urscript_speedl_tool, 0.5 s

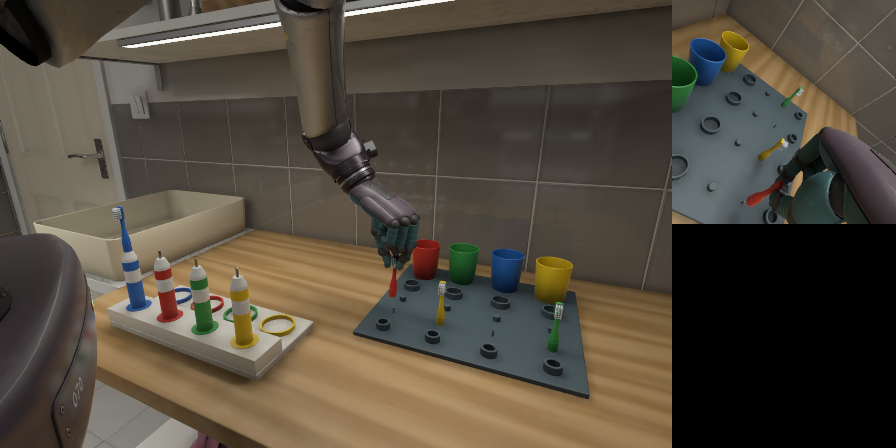R 89 243 579, 0 100 0, 85 0 -52, 0, tips 15 38 124, 16 56 125, 7 45 63, -10 43 56, -22 42 51. Base. Camera 351, -1 29 96, 100 3 0

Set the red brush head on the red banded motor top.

speedl(in_tool([-0.124, -0.071, -0.165, -0.01, 0.00, 0.00]), a=5)
rq_move(255)
set_thumb([0.000, 0.008, -0.005])
set_index([0.002, -0.010, -0.006])
set_middle([0.000, 0.000, 0.000])
set_ring([0.000, 0.000, 0.000])
set_little([0.000, 0.000, 0.000])
set_base([0.000, 0.000, 0.000])
